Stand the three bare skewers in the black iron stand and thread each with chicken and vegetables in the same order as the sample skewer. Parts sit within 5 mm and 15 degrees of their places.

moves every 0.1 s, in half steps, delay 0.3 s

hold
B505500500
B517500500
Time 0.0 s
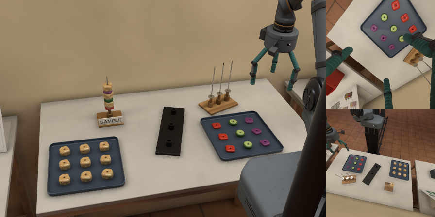C536 R597673532500600501403500477128e600569481

B529500500
B532500500
B521500500
hold
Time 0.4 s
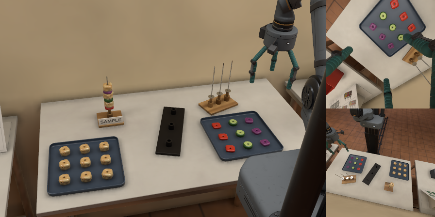C536 R596672535500600501403500477128e599569484

hold
hold
hold
hold
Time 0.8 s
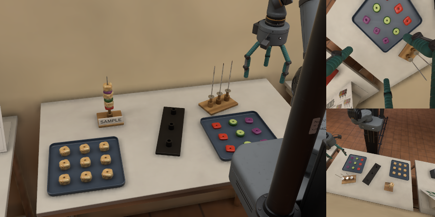C536 R594673544500600500403500477128e597569493

hold
hold
hold
hold
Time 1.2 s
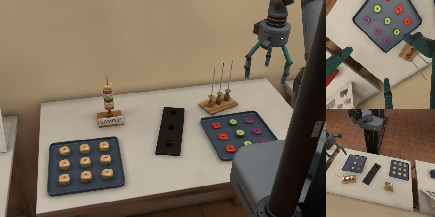C536 R594673543500600500403500477128e597569492

hold
R493508515502500509487
R488516530505502515474
R487522538507502520500
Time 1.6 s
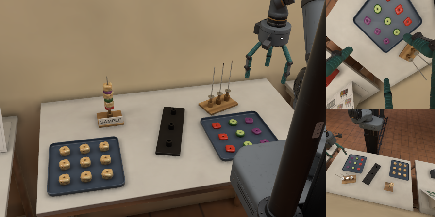C536 R594673543500600501403500477128e597569492

R487522538507502520465
R485520534508502520500
R486516532508504520468
R486516530508502520500
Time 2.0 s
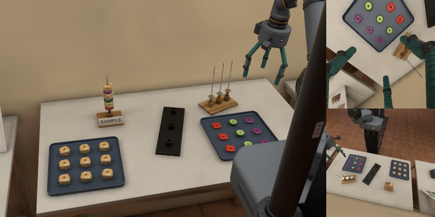C536 R592676549489599504403490478111e599572496

R487516534508502522472
R487518534508502522500
R485518534508502522477
R486518532508504522500
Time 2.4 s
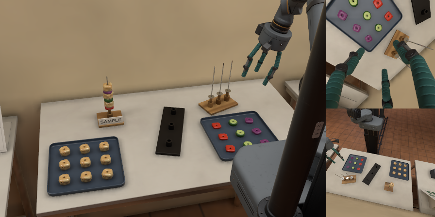C536 R589680556476597509405478479075e604576500

R485518534508504522482
R485520538510502524500
R482520541509502526500
R478526551511504530500
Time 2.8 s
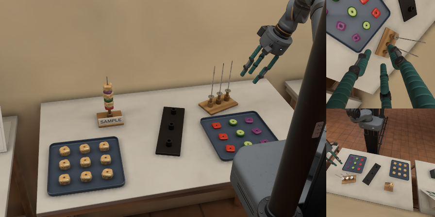C536 R586684563461591514409464479047e609582504

R475530558514506535500
R476532561513504531500
R482528554508504522500
R488516532506502511500
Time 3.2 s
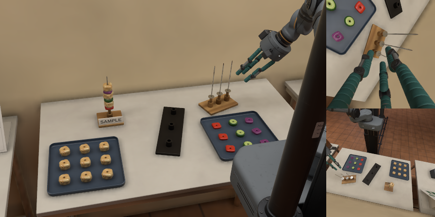C536 R582688571447582520416451478035e615593510

R494506511
hold
hold
R495502515
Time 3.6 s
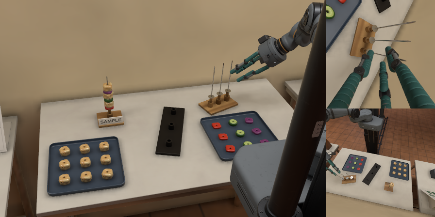C536 R578694581435571525424439476035e618608515

R487504526500502502500
R475508526
R470508517
R473506511
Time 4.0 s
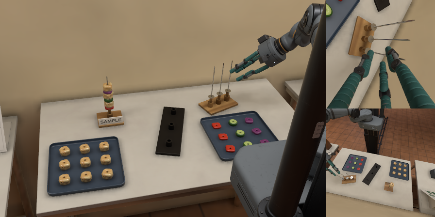C536 R578694583434571526424439476035e618609515

R482502509
R489502504
hold
hold
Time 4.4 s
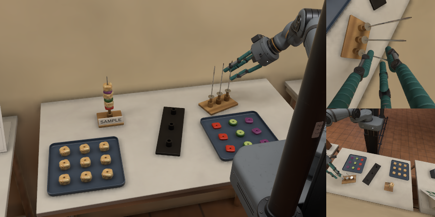C536 R572695587434570526425438477035e614613517

R502500500500500498465
hold
R500500500500500500500
hold
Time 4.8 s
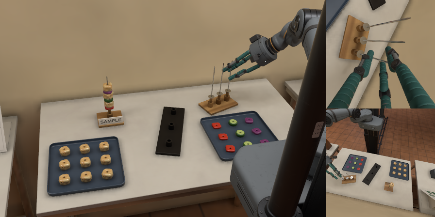C536 R571695587434570526425438477035e613614518

hold
hold
hold
hold
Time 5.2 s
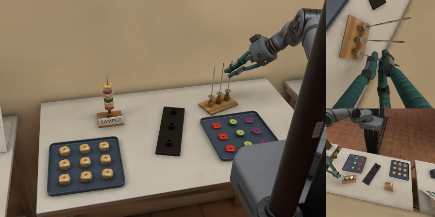C536 R571695587434571526425439477010e613613518

hold
hold
hold
hold
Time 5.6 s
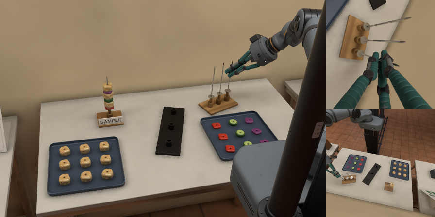C536 R571695587434571526424439477007e613613518

R500484500
R500468500
R500460500
R500460498
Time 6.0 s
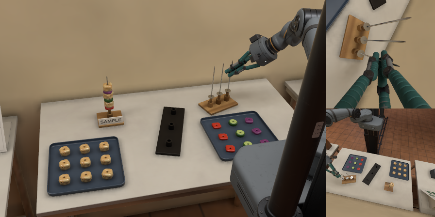C536 R571695587435571526424439477007e613613518

R501462486500498500500
R500468467500496500500
R496482436500492500500
R486494412498488502500
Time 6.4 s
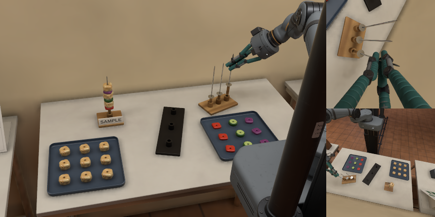C536 R571687587435571527424439477007e613608516

R467502406498486502500
R443504416498484500500
R416506435498484500500
R400506459498484500500
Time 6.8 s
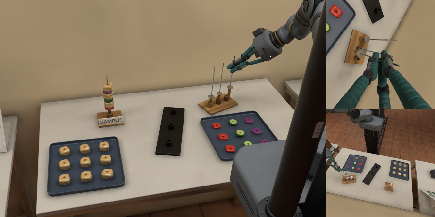C536 R569684573433570524426439473007e614596511

R396506480498484500500
R395506495500484500500
R396506503500484500500
R393504506502486500500
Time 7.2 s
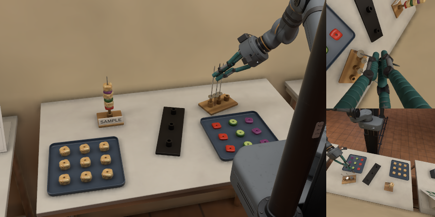C536 R554685561431571517429439466007e605590509

R395504509502488500500
R399504509502490500500
R415504508500492502500
R436502506
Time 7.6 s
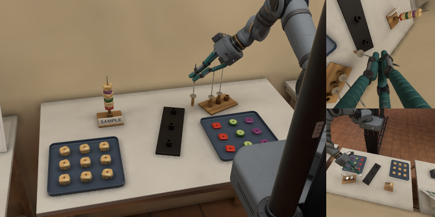C536 R532686561430571508433439458007e590595512

R468500506502500500500
R491498502502500500500
hold
hold
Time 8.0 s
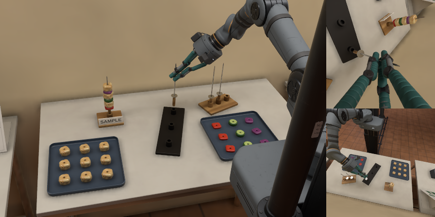C536 R512687563429571503436438454007e578601514

R503506494
R506512491
R506512491
R505510493
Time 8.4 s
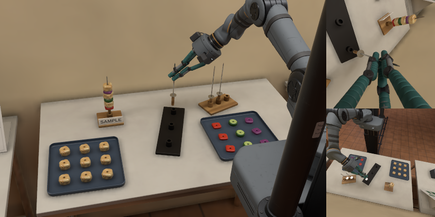C536 R512687563429571503436438453007e577602514

R503510496
R500508500
R500508500
R500508500
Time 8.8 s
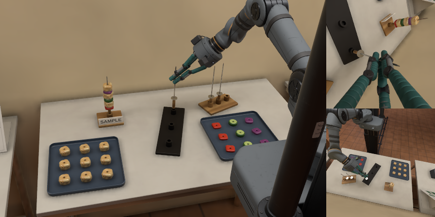C536 R513689561429571503436438453007e578601514

hold
R500502500
hold
hold
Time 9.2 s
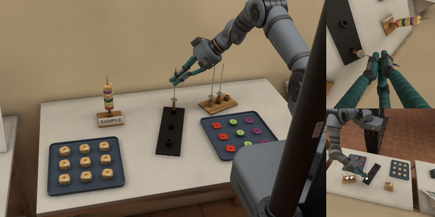C536 R513691561429571503436438453007e577603514

R500512500
R500524500
R500524500
R502514500500500500522
hold
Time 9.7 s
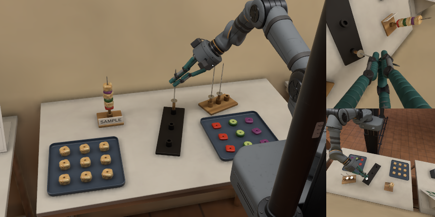C536 R513693561429571503436439453007e577603515

R500500500
hold
hold
hold
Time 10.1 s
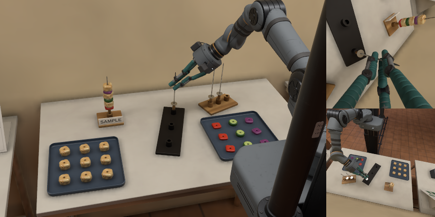C536 R513695561429571503437438453015e577606515

hold
hold
R521484498
R544468494500502500500
R570468485500508500500
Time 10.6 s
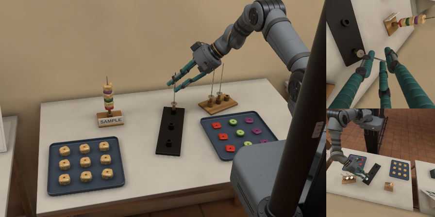C536 R513695561429571503437439453030e577606515

R584482477500514500503
R594496485500520500500
R596504498500522500500
R597508512498524500500
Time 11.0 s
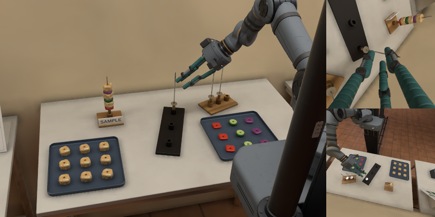C536 R521691560429571505435439455030e583599513

R598508522498526500500
R596508532498526500500
R592508540500526500500
R586508551500524500500
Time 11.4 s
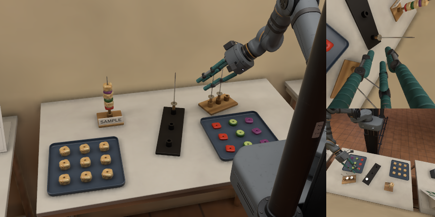C536 R544691560432571519428439468033e597592510

R577506557500522500500
R559506554500516498500
R541504542500510498500
R520502524
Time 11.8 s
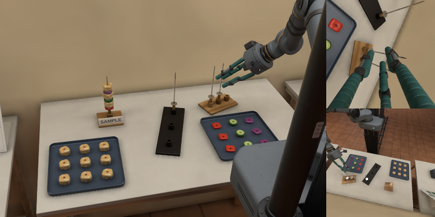C536 R564692569436570531423438482033e608593510

R506500509
hold
R500498500500502500500
hold
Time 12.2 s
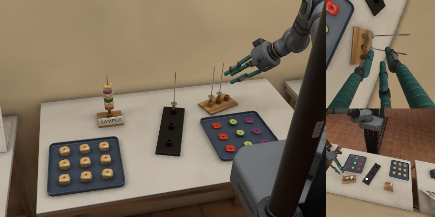C536 R571693576438571535422439487033e613597512

hold
R475508514
R452514526
R446516528
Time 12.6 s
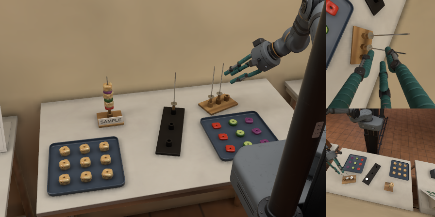C536 R571693576439571535422439487033e613597512

R459512523
R480504510
hold
hold
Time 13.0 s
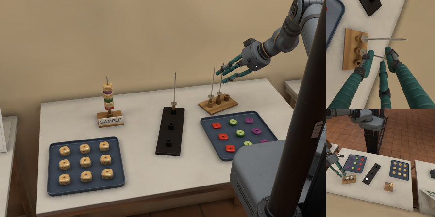C536 R564695580439571535422439487033e607600514

R500500502500500500467
hold
R500500500
hold
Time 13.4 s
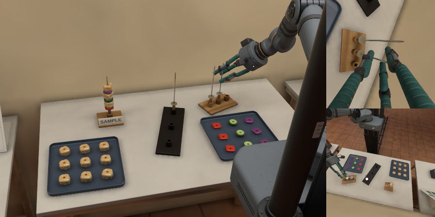C536 R561696582439571535422439488033e605601515

hold
hold
hold
hold
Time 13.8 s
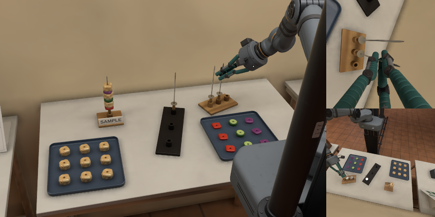C536 R561696582439571535422439488009e605601515

hold
hold
hold
hold
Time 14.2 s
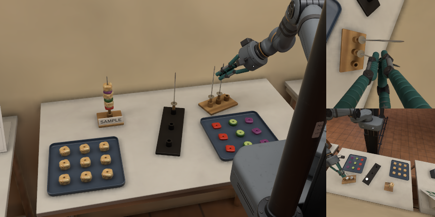C536 R561696582439571535422439488008e605601515

R500482500
R500466500
R500456500
R501456496500498500500
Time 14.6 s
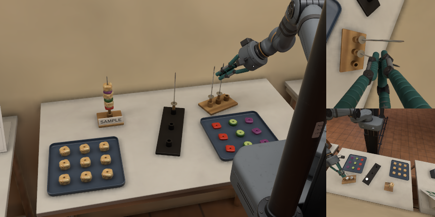C536 R561696582439571535422439488008e605601515

R502464478500494500500
R503474454500490500500
R490488425500482500500
R471498403500472500500
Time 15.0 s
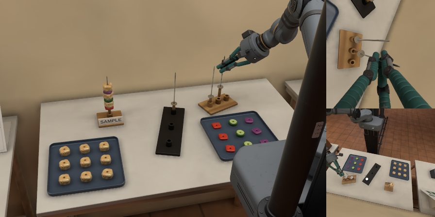C536 R561686581439571535422439487007e605595512

R441506403498466502500
R421506414498462502500
R405508429498460500500
R399506440498462500500
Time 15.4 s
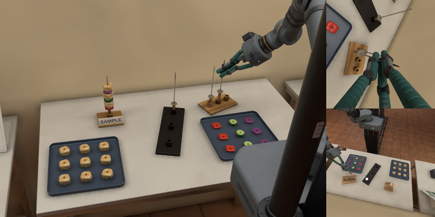C536 R557684564434571526425439475007e606588508

R394506446498464500500
R395506450500464500500
R395506452500466502500
R398504456500470502500
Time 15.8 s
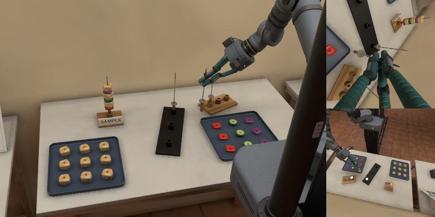C536 R537685550430571506434439456007e596588508

R413504463502478500500
R434502471502486500500
R464500483
hold
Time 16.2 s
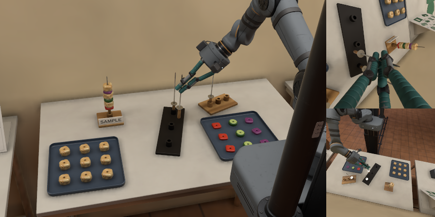C536 R515687540430571489447439442007e581592509

hold
hold
R504506499
R507512495498498498500
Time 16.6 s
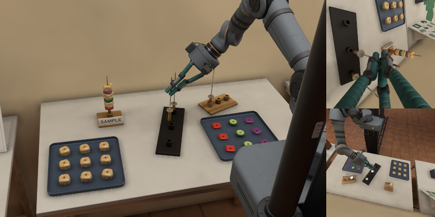C536 R508687537431571487449439439007e574593508

R507514495499500496500
R507512497
R503510496
R500508498
